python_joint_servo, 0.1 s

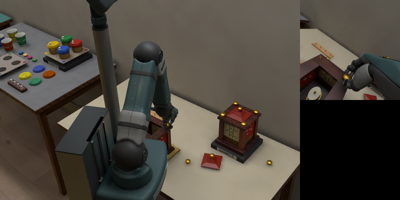R joints -87 39 124 -23 23, 55 509 187, -24 9 -97, 36 93 0, 16, tips 14 30 125, 25 61 126, 6 61 125. Torso joints 753. Base. Camera 430 -855 1361, -26 77 -59, 96 27 -7
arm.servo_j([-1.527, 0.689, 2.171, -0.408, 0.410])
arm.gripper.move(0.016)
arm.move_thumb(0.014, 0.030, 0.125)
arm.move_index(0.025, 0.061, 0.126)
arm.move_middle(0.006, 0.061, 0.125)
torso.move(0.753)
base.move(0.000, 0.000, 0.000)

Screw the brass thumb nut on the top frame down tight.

arm.servo_j([-1.521, 0.700, 2.204, -0.494, 0.568])
arm.gripper.move(0.001)
arm.move_thumb(0.017, 0.044, 0.121)
arm.move_index(0.023, 0.053, 0.123)
arm.move_middle(0.006, 0.056, 0.123)
